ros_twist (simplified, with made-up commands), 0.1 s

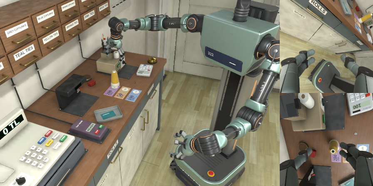R 431 -582 968, 1 -20 -98, -48 86 -18, 72, tips 0 -47 146, 12 43 147, -12 43 147. L 548 108 820, 0 -72 -69, -65 -52 55, 68, tips 0 47 146, 12 -38 147, -12 -38 147. Camera 1136 606 1688, -49 -64 -59, -79 61 -1

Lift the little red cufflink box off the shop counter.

right_twist: {linear: {x: 0.132, y: -0.131, z: -0.020}, angular: {x: -0.09, y: -0.18, z: 1.10}}
right_gripper: {position: 0.057}
right_thumb: {thumb_x: 0.000, thumb_y: 0.138, thumb_z: 0.000}
right_index: {index_x: 0.000, index_y: -0.105, index_z: -0.010}
right_middle: {middle_x: 0.000, middle_y: -0.105, middle_z: -0.010}
left_twist: {linear: {x: -0.009, y: -0.147, z: 0.111}, angular: {x: -0.92, y: -0.51, z: -0.42}}
left_gripper: {position: 0.057}
left_thumb: {thumb_x: 0.000, thumb_y: -0.027, thumb_z: 0.000}
left_index: {index_x: 0.000, index_y: 0.000, index_z: 0.000}
left_middle: {middle_x: 0.000, middle_y: 0.000, middle_z: 0.000}
